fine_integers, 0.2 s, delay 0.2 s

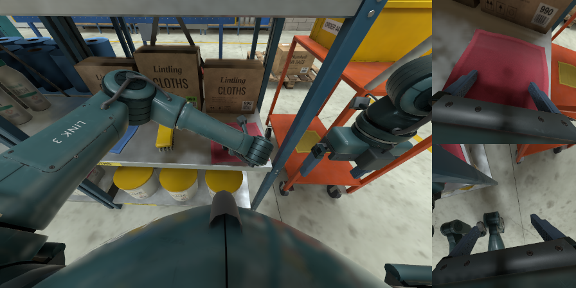R 299 -258 709, 0 0 -100, 0 -100 0, 110. L 489 -69 585, 72 10 -69, 14 -99 0, 110. Camera 108 4 1005, 67 3 -74, 5 -100 0
29863,-25797,70896,-31415,-8,0,11000,48912,-6926,58463,-28264,-1930,-12207,11000

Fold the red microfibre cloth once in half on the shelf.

29847,-25825,70888,-31415,-4,5,11000,48955,-6905,58141,-28294,-1935,-12161,11000
